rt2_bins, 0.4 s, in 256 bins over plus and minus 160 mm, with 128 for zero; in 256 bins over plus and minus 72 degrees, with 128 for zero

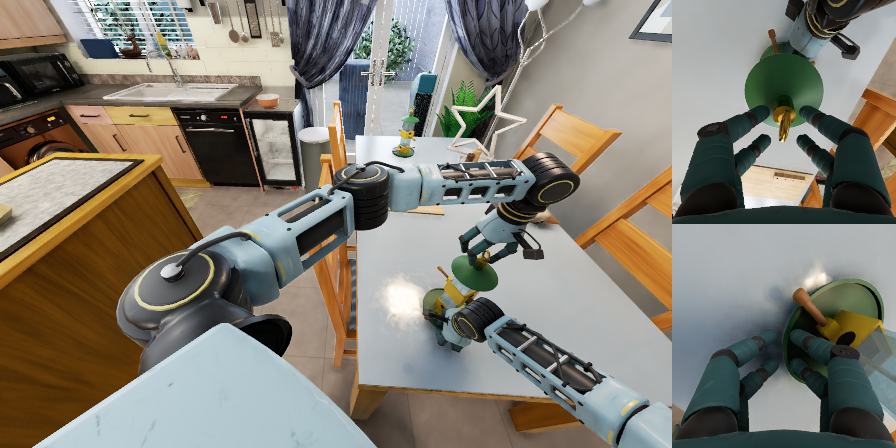R 515 46 21, 26 13 -96, 86 42 29, 12, tips 19 -14 131, 19 14 131, -19 15 131, -19 -14 131. L 591 93 263, 4 7 -100, -83 56 1, 30, tips 19 23 131, 19 -23 131, -19 -23 131, -19 23 131. Base. Head 49 43. Camera 106 62 686, 48 55 -69, 75 -66 0

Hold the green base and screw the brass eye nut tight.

0 128 128 128 128 128 128 223 128 128 128 128 128 127 128 128 128 128 128 128 117 127 128 128 127 214 186 128 128 128 128 128 128 128 128 128 128 128 128 128 128 128 128 128
